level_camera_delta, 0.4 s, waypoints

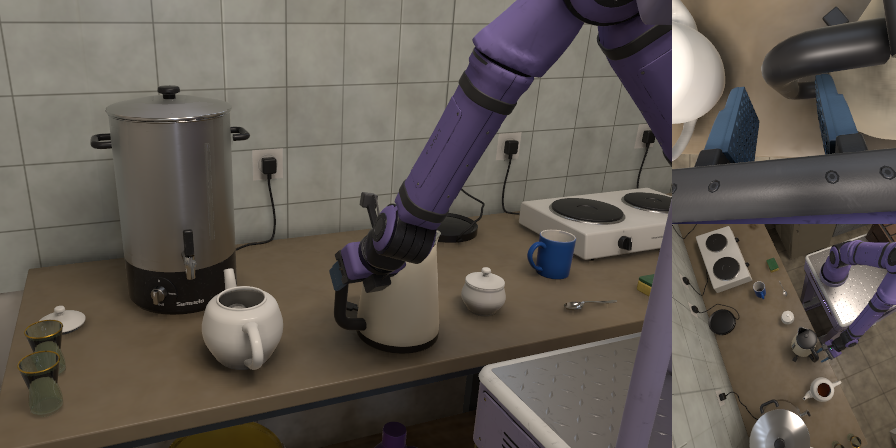R 36 453 941, -37 67 64, 89 5 45, 47. Camera 611, 1 36 93, 100 -2 0

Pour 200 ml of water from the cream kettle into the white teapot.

R484528526498500499500
